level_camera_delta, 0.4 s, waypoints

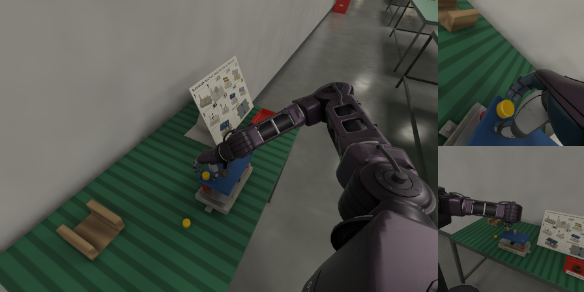R -12 562 449, 0 100 0, -88 0 48, 42, tips 12 12 104, 20 66 105, 5 66 106, -9 34 55, -18 33 50. Base. Camera 1493, 4 69 72, 100 -5 0

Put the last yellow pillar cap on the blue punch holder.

R484476470500500500501t500500500i500500500m500500500r500500500l500500500 B500500500
